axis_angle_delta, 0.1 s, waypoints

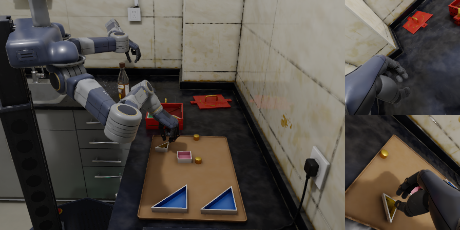R 429 -254 66, -8 4 -100, 87 -48 -8, 10, tips 15 34 125, 24 59 126, 6 59 125, -10 40 66, -22 39 59. L 514 480 202, 0 0 -100, -90 43 0, 18, tips 15 -31 124, 23 -64 126, 6 -64 125, -10 -40 66, -21 -39 60. Base. Camera 26 -1188 684, 37 81 -45, 91 -41 0

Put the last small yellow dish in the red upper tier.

right position: 0.1 0.0 -2.5; rotation: -0.36 -0.54 -0.76 0.1; gripper: 0.8; thumb: 0.0 0.0 0.0; middle: 0.0 0.0 0.0; ring: 0.0 0.0 -0.1; little: 0.0 0.0 -0.1
left position: 0.0 0.0 0.0; rotation: 0.41 0.91 0.01 0.4; gripper: 1.8; thumb: 0.0 0.0 0.0; index: 0.0 0.0 0.0; middle: 0.0 0.0 0.0; ring: 0.0 0.0 -0.1; little: 0.0 0.0 0.0
base: 0.0 0.0 0.0
